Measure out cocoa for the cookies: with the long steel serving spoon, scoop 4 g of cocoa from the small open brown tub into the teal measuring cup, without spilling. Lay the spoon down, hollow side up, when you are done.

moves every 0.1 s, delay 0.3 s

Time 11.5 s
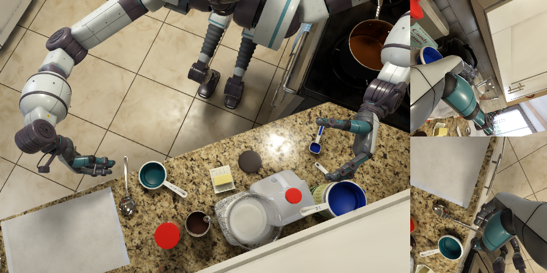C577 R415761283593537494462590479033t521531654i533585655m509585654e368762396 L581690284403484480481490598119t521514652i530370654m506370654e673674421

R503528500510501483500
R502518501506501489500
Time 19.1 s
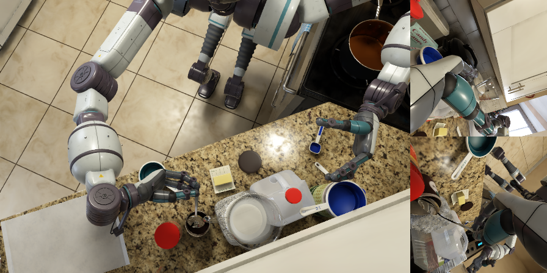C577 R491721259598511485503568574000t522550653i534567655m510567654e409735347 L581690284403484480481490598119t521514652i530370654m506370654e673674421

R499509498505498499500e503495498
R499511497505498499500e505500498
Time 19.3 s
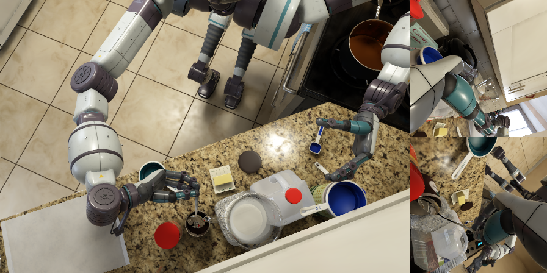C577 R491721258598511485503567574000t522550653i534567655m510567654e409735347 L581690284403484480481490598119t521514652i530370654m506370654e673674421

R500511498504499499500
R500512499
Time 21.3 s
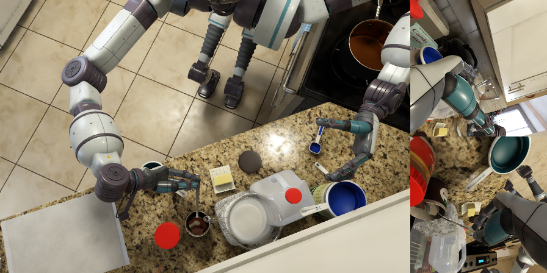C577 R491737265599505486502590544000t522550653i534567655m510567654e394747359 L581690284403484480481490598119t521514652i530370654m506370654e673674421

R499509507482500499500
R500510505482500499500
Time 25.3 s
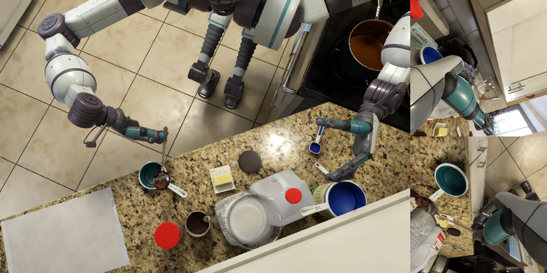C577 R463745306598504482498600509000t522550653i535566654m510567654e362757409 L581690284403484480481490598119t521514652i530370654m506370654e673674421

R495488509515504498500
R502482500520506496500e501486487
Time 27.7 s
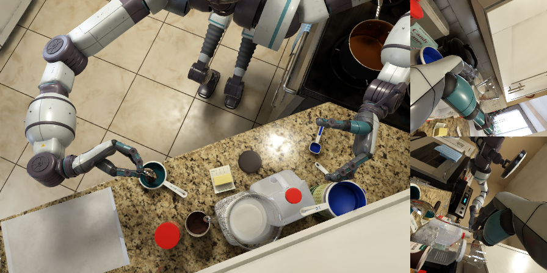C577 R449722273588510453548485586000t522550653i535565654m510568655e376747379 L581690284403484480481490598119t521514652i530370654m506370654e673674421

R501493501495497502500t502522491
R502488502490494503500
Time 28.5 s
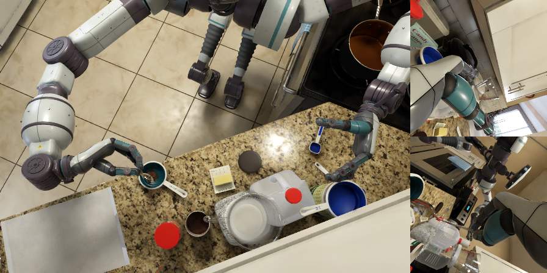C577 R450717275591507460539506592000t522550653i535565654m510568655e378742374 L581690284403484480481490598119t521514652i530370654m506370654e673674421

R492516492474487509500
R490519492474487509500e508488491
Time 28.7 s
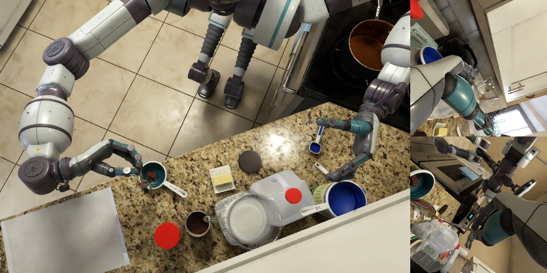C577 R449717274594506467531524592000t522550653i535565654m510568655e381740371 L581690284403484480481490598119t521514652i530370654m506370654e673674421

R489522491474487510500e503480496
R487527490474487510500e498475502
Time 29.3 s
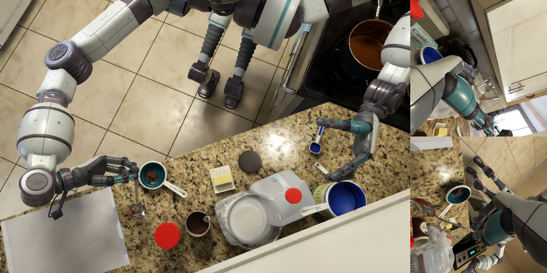C577 R445728271599512489500569573000t522550653i535566654m510568655e386731364 L581690284403484480481490598119t521514652i530370654m506370654e673674421

R481539481475489509500
R483537481477490509500
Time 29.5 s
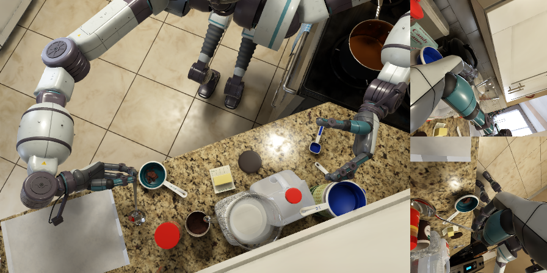C577 R441736268598517498487582556000t522550653i535566654m510568655e386728365 L581690284403484480481490598119t521514652i530370654m506370654e673674421

R485534482480491510500
R490529486484493510500
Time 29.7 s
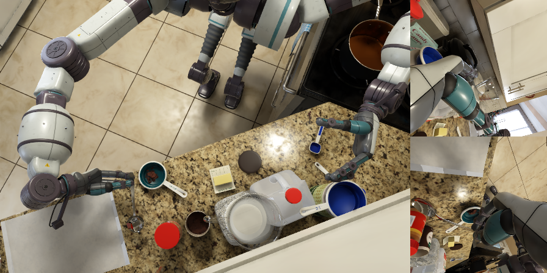C577 R437744265597523503478589539000t522550653i535566654m510567655e386728365 L581690284403484480481490598119t521514652i530370654m506370654e673674421

R495524491488496510500
R499519495491498509500
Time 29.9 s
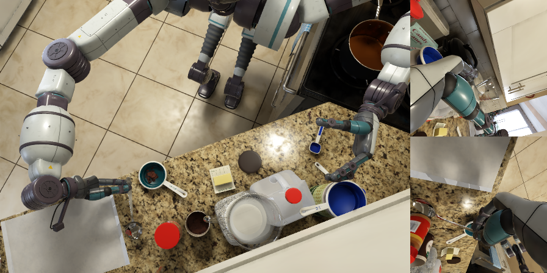C577 R433752262595529507470593523000t522550653i535566654m510567654e386730365 L581690284403484480481490598119t521514652i530370654m506370654e673674421

R500515497493499509500
R500511498495499507500
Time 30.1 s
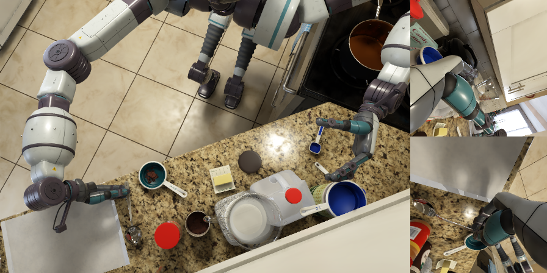C577 R431758259593537509463592510000t522550653i535566654m510567654e386731365 L580690284403484480481490598119t521514652i530370654m506370654e673674421

R500508498496499505500t503522491i495485494
Rt502524490i496489496m498489494
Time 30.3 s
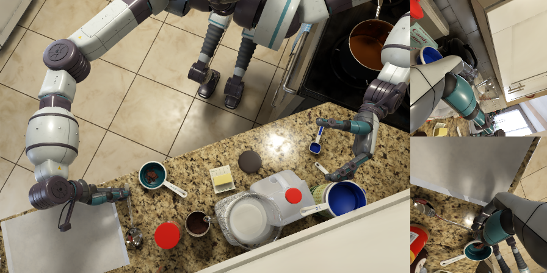C577 R430762258590543508457590504000t522550653i535566654m510567654e385732366 L581690284403484480481490598119t521514652i530370654m506370654e673674421

hold
hold
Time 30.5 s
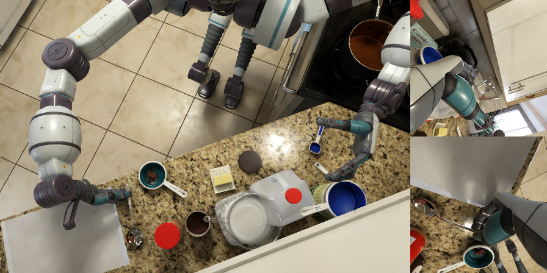C577 R430765257587548507452588500000t522550653i535566654m510567654e384732367 L581690284403484480481490598119t521514652i530370654m506370654e673674421

hold
Rt502520492i498491496m499492495
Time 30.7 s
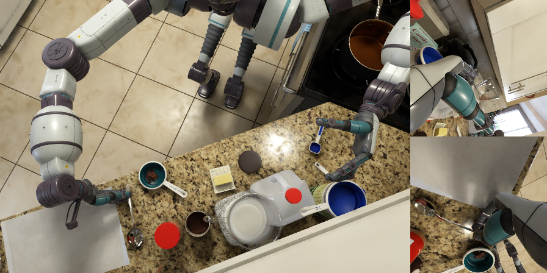C577 R430766257586550507450587498000t522550653i533566654m510567654e384732367 L581690284403484480481490598119t521514652i530370654m506370654e673674421

R502499501t501507497i499499499m499499498
R503499501t500494500i501509501m500507500
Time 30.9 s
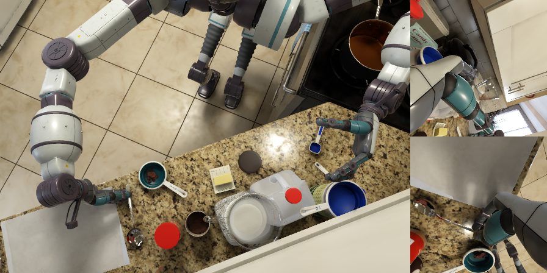C577 R430766257586550507450587498000t522550653i533566654m509567654e384732367 L581690284403484480481490598119t521514652i530370654m506370654e673674421

R505498502t500490501m500508501
R504499502t500488501i501508500m500508501
R503499504t500493501i500503500m500507501
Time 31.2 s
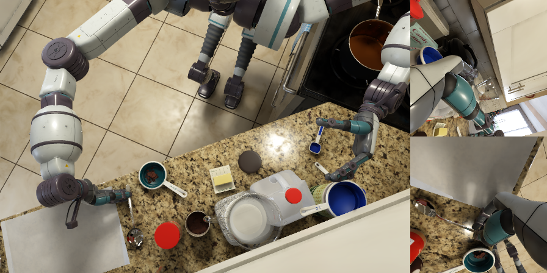C577 R430766257586550507450587498000t522550653i533567654m509568654e384732367 L581690284403484480481490598119t521514652i530370654m506370654e673674421

R501501509t500498500m500505500
R498502515
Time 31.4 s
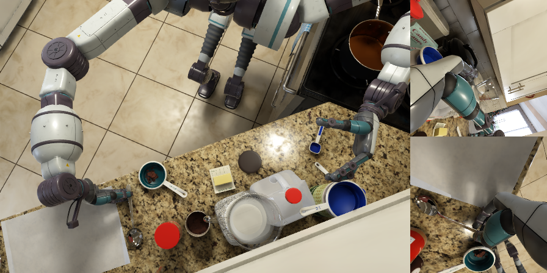C577 R431765257586550507450586498007t522546653i534573655m509572654e384732367 L581690284403484480481490598119t521514652i530370654m506370654e673674421

R495503518e486501515
R494504519
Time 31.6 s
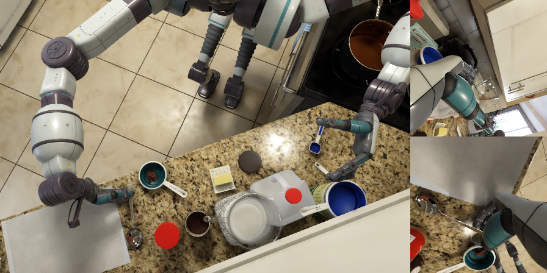C577 R432765258586550507450586498017t522539653i534576655m509576654e384732367 L581690284403484480481490598119t521514652i530370654m506370654e673674421

R494504519m500503501
R494504519
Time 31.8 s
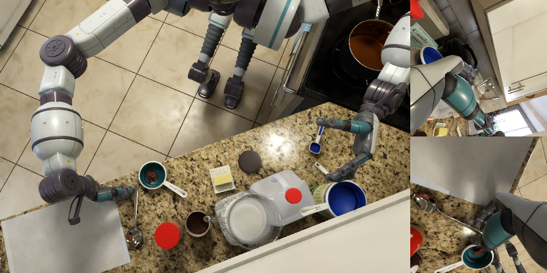C577 R432765260586551507449586498017t522539653i534576655m509576654e382732370 L581690284403484480481490598119t521514652i530370654m506370654e673674421

R494505518
R493505517
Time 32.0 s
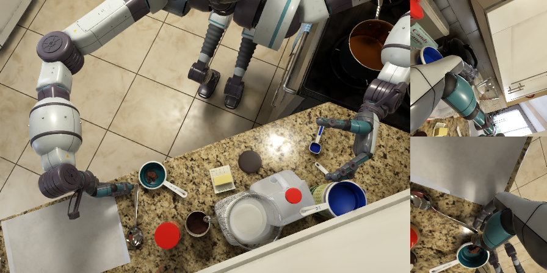C577 R431765264586551507449586498017t522539653i534576655m509576654e379732373 L581690284403484480481490598119t521514652i530370654m506370654e673674421

R495505514m499505502
R496504511
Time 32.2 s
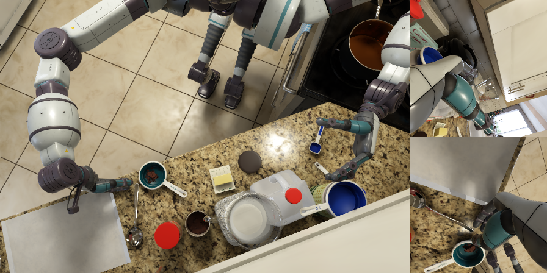C577 R430765268586551507449586497016t522539653i534576655m509576654e376732376 L581690284403484480481490598119t521514652i530370654m506370654e673674421

hold
hold
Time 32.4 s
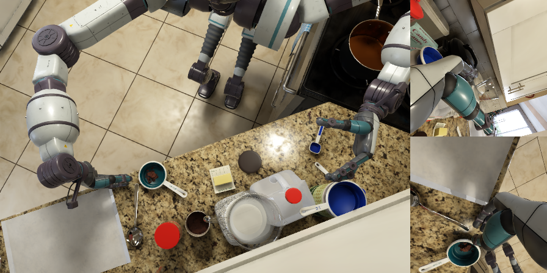C577 R429765271586551507449586497016t522539653i534576655m509575653e374732379 L581690284403484480481490598119t521514652i530370654m506370654e673674421

Rm501499500
Rm501497499
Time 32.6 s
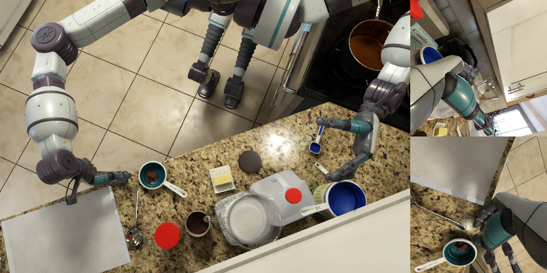C577 R428766273586551507449586498017t522539653i534576655m508576654e372733382 L581690284403484480481490598119t521514652i530370654m506370654e673674421

Rm501496499
R499498501t500497500i500503500m500500499
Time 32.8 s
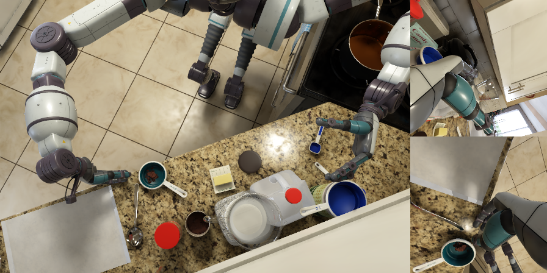C577 R428766274586550507450587498018t522539653i534576655m508580656e372734382 L580690284403484480481490598119t521514652i530370654m506370654e673674421

R496496503t500493500i500507500m500506499
R492490506499500500500t500490500i500510500m500510500
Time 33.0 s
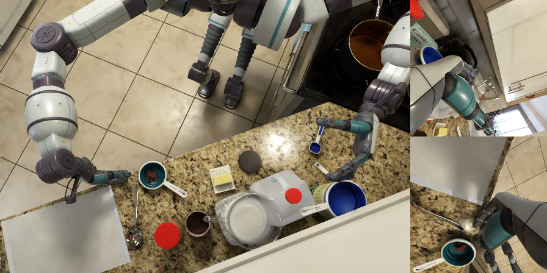C577 R428766274586550507450587498018t522539653i534576655m509579656e372734382 L581690284403484480481490598119t521514652i530370654m506370654e673674421

R487483511498500501500t500489500i500511500m500511500
R481475516495500503500t500489500i500511500m500511500
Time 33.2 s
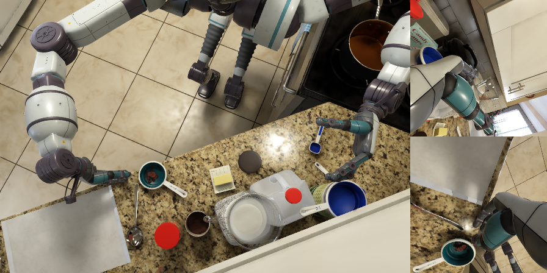C577 R428766274586550507450587498018t522539653i534577655m509577655e372734382 L580690284403484480481490598119t521514652i530370654m506370654e673674421

R477469520492499506500t500491500i500509500m500509500
R475464522488498509500t500494500e482479534
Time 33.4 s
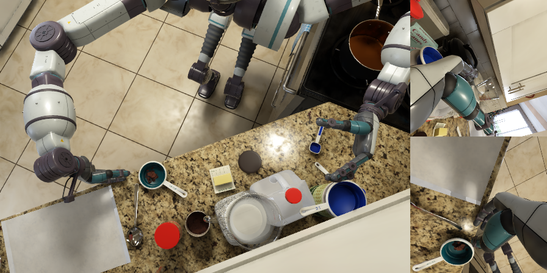C577 R426765275586550507450587498029t522533653i534583655m509583654e371733384 L581690284403484480481490598119t521514652i530370654m506370654e673674421

R475461523486498510500
R474461523486498510500
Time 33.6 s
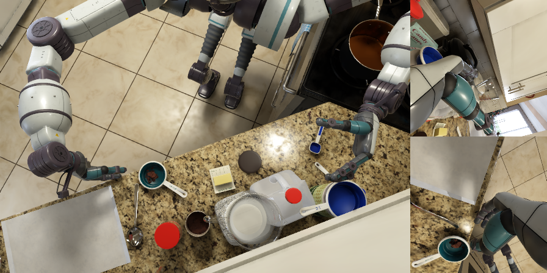C577 R423760278586552505449586496043t521526653i534590655m509590654e369731387 L581690284403484480481490598119t521514652i530370654m506370654e673674421

R475464523486498510500
R479471519489498508500
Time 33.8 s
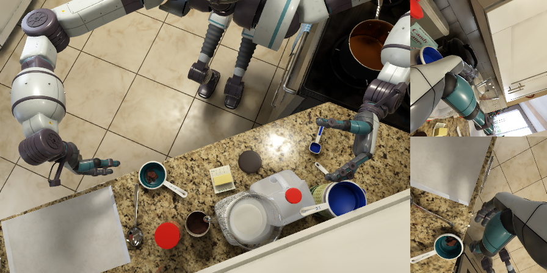C577 R418753282582557502444582489053t521522653i534595655m509595655e365727394 L581690284403484480481490598119t521514652i530370654m506370654e673674421

R485478513492499506500
R492488507496499503500
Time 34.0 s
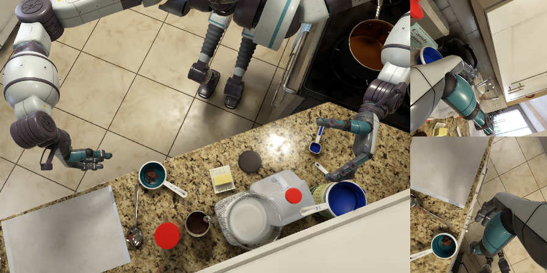C577 R412745287578563497438576480054t521521653i534595655m509595655e362724402 L581690284403484480481490598119t521514652i530370654m506370654e673674421

hold
R500499500
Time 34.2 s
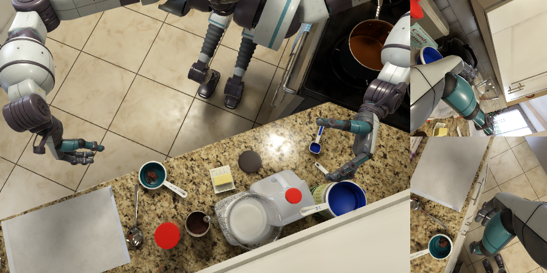C577 R408739291574567492433569472054t521521653i534595655m509595655e359722409 L581690284403484480481490598119t521514652i530370654m506370654e673674421

R500500500500500500500
hold
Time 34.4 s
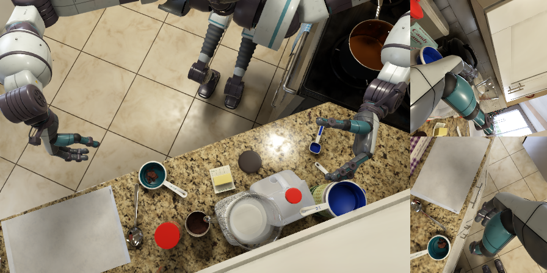C577 R406736293572569490432566470054t521521653i534595655m509595655e359721411 L581690284403484480481490598119t521514652i530370654m506370654e673674421

hold
hold
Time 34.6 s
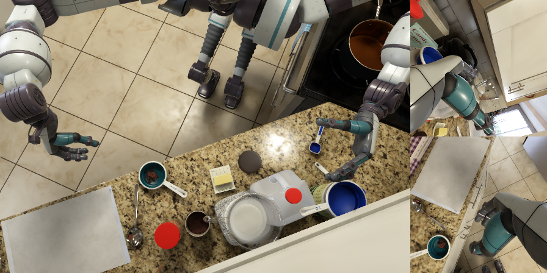C577 R405736293572569490432566469054t521521653i534595655m509595655e359721411 L580690284403484480481490598119t521514652i530370654m506370654e673674421

hold
hold
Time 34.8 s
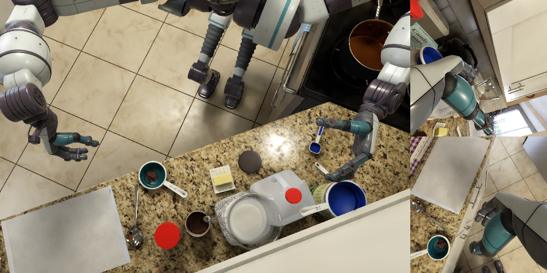C577 R405736293572569490432566469054t521521653i534595655m509595655e358721412 L580690284403484480481490598119t521514652i530370654m506370654e673674421

hold
hold
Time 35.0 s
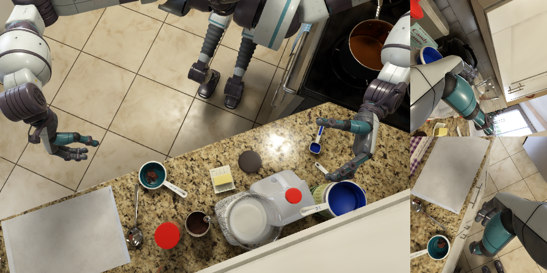C577 R405736293572569490432566469054t521521653i534595655m509595655e358721412 L581690284403484480481490598119t521514652i530370654m506370654e673674421

hold
hold
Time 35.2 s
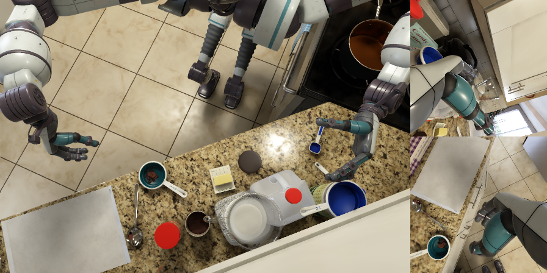C577 R405736293572569490432566469054t521521653i534595655m509595655e358721412 L581690284403484480481490598119t521514652i530370654m506370654e673674421

hold
hold
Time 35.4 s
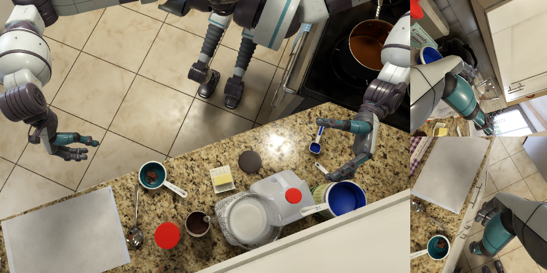C577 R405736293572569490432566469054t521521653i534595655m509595655e358721412 L581690284403484480481490598119t521514652i530370654m506370654e673674421

hold
hold
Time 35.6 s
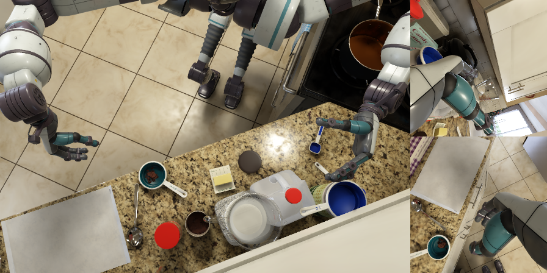C577 R405736293572569490432566469054t521521653i534595655m509595655e358721412 L581690284403484480481490598119t521514652i530370654m506370654e673674421

done
